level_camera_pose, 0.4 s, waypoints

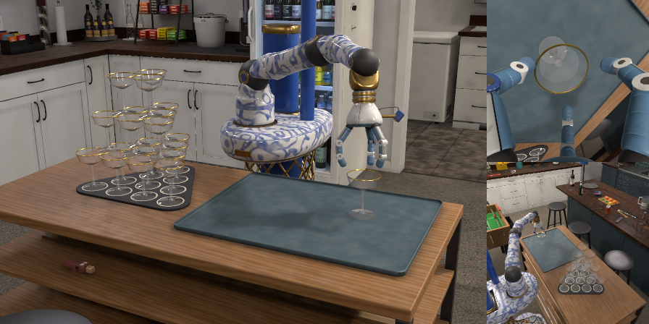R 302 480 1469, 0 96 -27, -48 -24 -85, 91, tips 0 -54 146, 46 27 146, -47 26 146. Base. Camera 633, -1 31 95, 100 2 0
R575620617500596473452476415091t500500500i500500500m500500500 B500500500

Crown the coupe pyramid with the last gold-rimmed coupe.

R576632616500596473453476415099t500497500i503502500m497503500
